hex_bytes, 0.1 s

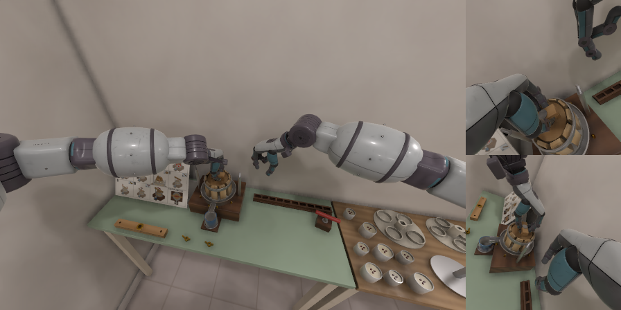R 128 483 520, 0 100 0, -71 0 70, 20, tips 22 30 153, 23 86 155, 9 54 92. L -72 539 550, 3 100 3, -21 4 -98, 22, tips 22 -37 152, 33 -80 154, 9 -79 154. Base. Head 6 38. Camera 746, 0 62 79, 100 0 0

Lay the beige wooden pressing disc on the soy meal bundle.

800800800800800800D548008008008008008008008008007FF800823800800800EFE800800800800800800800800800800800800800800
